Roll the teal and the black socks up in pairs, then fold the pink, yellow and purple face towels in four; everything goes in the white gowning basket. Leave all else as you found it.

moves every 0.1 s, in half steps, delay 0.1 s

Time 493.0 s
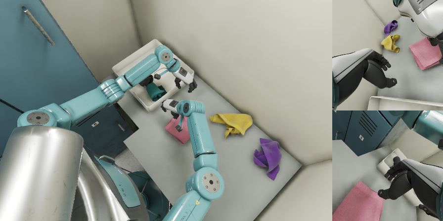C564 R490715346494600506426492566044t515517624i521576625m504576626e519659259 L508708377500600500406500535038t515480624i521427625m504427625e428672351

R503492499
hold
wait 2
R498500499
R495498498501500503500
R488496497e501512492
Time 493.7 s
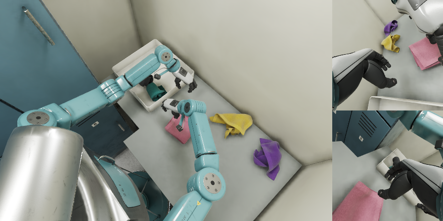C564 R490713345494600505426492567044t515517624i521576625m504576626e520658259 L508708377500600500406500535038t515480624i521427625m504427625e428672351

R481492494502502505500e500522489
R477488492503502508500e498532484
R482482492505504509500e495540481
R488476493507510510500e493548475
R501470492507516510500e491552470
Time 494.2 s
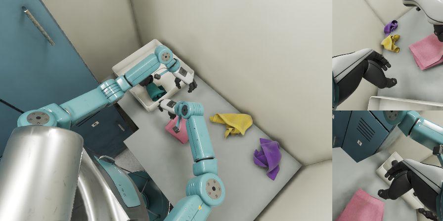C564 R486710344488599508428486568044t515517624i521576625m504576626e520665256 L508708377500600500406500535038t515480624i521427625m504427625e428672351

R521468492508522508500e487556464
R547470488508530506500e485560459
R573472482509540504500e484560452
R598476471507548503500e481560448
R621484457504556502500e478558445
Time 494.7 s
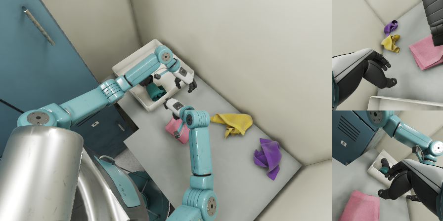C564 R494702341485597519447476581044t515517624i521576625m504576626e516680245 L508708377500600499406500535038t515480624i521427625m504427625e428672351

R635496441499564502500e477554444
R643504423497568501500e475548443
R643512408494568499500e473542442
R635516396492566499500e475536448
R620518391490562498500e475532452
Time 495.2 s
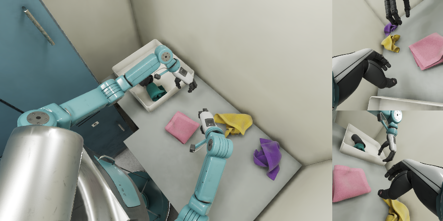C564 R530701324497597525501475597044t515517624i521576625m504577626e510693230 L508708377500600500406500535038t515480624i521427625m504427625e428672351

R599518395490554498500e477526457
R576514407492544499500e481518463
R554510427495534498500e486512472
R534506454495522498500e492508483
R514502478496510498500e496504494
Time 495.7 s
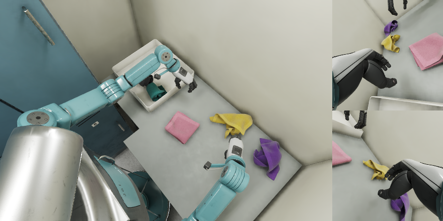C564 R555705297507598517544482588044t515517624i521576625m504577626e504699219 L508708377500600500406500535038t515480624i521427625m504427625e428672351

R504500495
hold
hold
hold
hold
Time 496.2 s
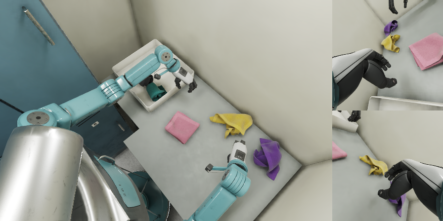C564 R557706295508598515548483586044t515517624i521576625m504577626e504700219 L508708377500600500406500535038t515480624i521427625m504427625e428672351

hold
L498504490500504500500
L497514468497508497500
L491526441496514494500e483546475
L483532420493520490500e476562461
L473534407492524488500e467570451
